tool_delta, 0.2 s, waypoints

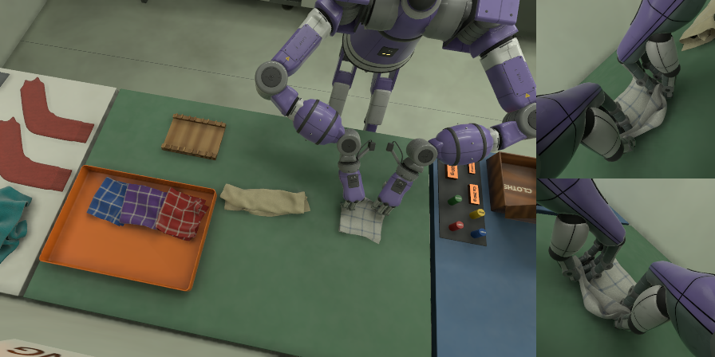R 292 954 308, 3 99 -14, 18 -14 -97, 1, tips 16 37 126, 22 53 126, 4 53 126, -13 47 122. L 382 956 300, -8 99 -13, 52 15 84, 4, tips 16 -40 122, 21 -58 124, 4 -59 124, -13 -56 121. Base. Camera 971, 2 93 38, 100 -2 0

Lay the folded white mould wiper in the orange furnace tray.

R500500500501500500499t501518494i499488495m500494497r500501500 L500500500498500500496t500495498i499503499m500502499r500500500 B500500500
